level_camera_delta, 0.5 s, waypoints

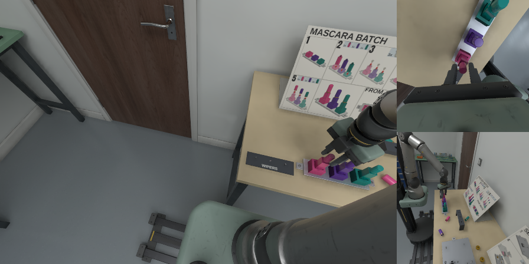R 389 507 232, 0 100 0, 30 0 -95, 27. Base. Camera 1458, 0 85 53, 100 0 0

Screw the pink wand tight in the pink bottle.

R500500500500521500483 B500501500
